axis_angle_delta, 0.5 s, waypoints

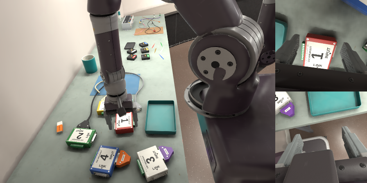R 226 159 138, 2 58 -81, 100 -3 0, 86. L 208 452 50, -5 -1 -100, -14 99 0, 88. Camera -245 310 555, 79 12 -61, 8 -99 -10

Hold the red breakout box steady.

right position: 0.0 0.0 0.0
left position: -0.1 0.0 -1.2; rotation: -0.36 -0.69 -0.63 0.1
